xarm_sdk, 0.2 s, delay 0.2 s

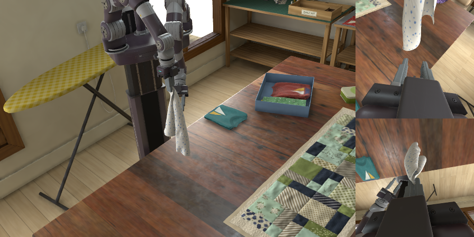R 476 -82 423, 1 1 -100, 34 -94 0, 4. L 340 6 208, 64 -42 -64, -55 -84 0, 34. Base. Camera 1784 -618 1214, -76 32 -56, 44 89 -9
right.set_servo_cartesian([476.1, -82.3, 423.1, -180.0, -0.8, 19.7])
right.set_gripper_position(38)
left.set_servo_cartesian([340.3, 6.1, 207.5, -179.9, -50.3, -33.5])
left.set_gripper_position(308)
base.move(0.0, 0.0, 0.0)

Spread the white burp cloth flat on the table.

right.set_servo_cartesian([476.0, -82.3, 423.2, -180.0, -0.8, 19.7])
right.set_gripper_position(0)
left.set_servo_cartesian([340.3, 6.2, 207.5, -179.8, -50.2, -33.5])
base.move(0.0, 0.1, 0.0)
